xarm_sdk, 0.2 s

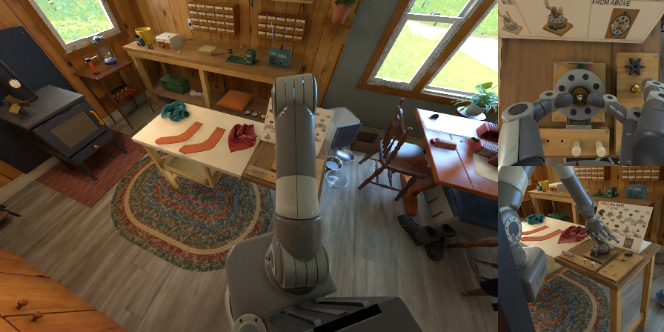R 639 -284 95, 32 -26 -91, -63 -78 1, 22, tips 0 -26 158, 30 110 168, 0 20 160, -30 110 168. Base. Camera 12 137 894, 59 -16 -79, -26 -97 0
arm.set_servo_cartesian([639.1, -283.9, 95.0, 179.4, -24.2, -38.5])
arm.set_gripper_position(123)
arm.move_thumb(0.0, -25.7, 157.8)
arm.move_index(30.3, 110.5, 167.8)
arm.move_middle(0.0, 19.7, 160.2)
arm.move_ring(-30.3, 109.6, 168.2)
base.move(0.0, 0.0, 0.0)

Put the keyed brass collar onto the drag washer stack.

arm.set_servo_cartesian([638.9, -283.6, 94.8, 179.4, -24.2, -38.4])
arm.set_gripper_position(108)
arm.move_thumb(0.0, -24.7, 157.8)
arm.move_index(30.3, 109.7, 168.2)
arm.move_middle(0.0, 18.7, 160.2)
arm.move_ring(-30.3, 109.0, 168.9)
base.move(0.1, 0.0, 0.0)
